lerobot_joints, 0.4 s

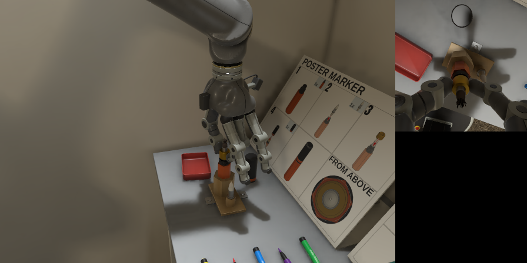R joints -23 48 -29 79 6 69 45, 708 50 128, 0 0 -100, 27 -96 0, 18, tips 0 -22 175, 30 98 175, 0 19 177, -30 97 175. Torso joints 722. Camera 453 -491 519, 29 82 -50, 94 -34 -2
{"j1.pos": -22.5, "j2.pos": 48.3, "j3.pos": -28.7, "j4.pos": 79.2, "j5.pos": 5.7, "j6.pos": 68.7, "j7.pos": 44.6, "grip.pos": 12, "thumb_x.pos": 0.0, "thumb_y.pos": -22.2, "thumb_z.pos": 175.0, "index_x.pos": 30.3, "index_y.pos": 97.9, "index_z.pos": 174.8, "middle_x.pos": 0.0, "middle_y.pos": 18.7, "middle_z.pos": 177.3, "ring_x.pos": -30.3, "ring_y.pos": 97.3, "ring_z.pos": 175.5, "t1.pos": 721.6}

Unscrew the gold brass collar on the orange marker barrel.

{"j1.pos": -15.3, "j2.pos": 46.2, "j3.pos": -17.1, "j4.pos": 78.9, "j5.pos": -3.7, "j6.pos": 67.0, "j7.pos": 0.1, "grip.pos": 2, "thumb_x.pos": 0.0, "thumb_y.pos": 0.3, "thumb_z.pos": 165.5, "index_x.pos": 30.3, "index_y.pos": 94.3, "index_z.pos": 175.9, "middle_x.pos": 0.0, "middle_y.pos": -14.6, "middle_z.pos": 161.0, "ring_x.pos": -30.3, "ring_y.pos": 94.1, "ring_z.pos": 176.4, "t1.pos": 721.4}
